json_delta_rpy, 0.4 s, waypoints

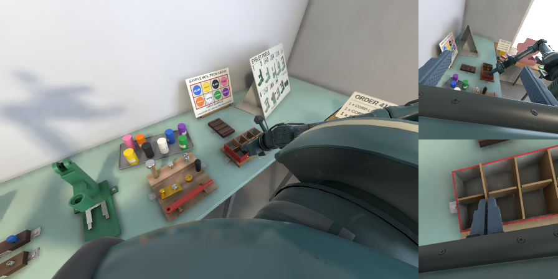R 344 -419 50, 62 0 -79, 1 -100 1, 2. L 500 149 481, -2 -100 -7, -100 2 7, 110. Base. Head -36 45. Camera 95 -48 517, 57 -42 -70, -59 -81 0

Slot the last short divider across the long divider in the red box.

{"right": {"position": {"x": 0.1, "y": 0.0, "z": -3.3}, "rotation": {"roll": 0.3, "pitch": 0.4, "yaw": 0.0}, "grip": 0.00}, "left": {"position": {"x": 0.1, "y": 0.0, "z": -0.3}}, "base": {"forward": -0.2, "left": -0.1, "turn_left": 0.0}}
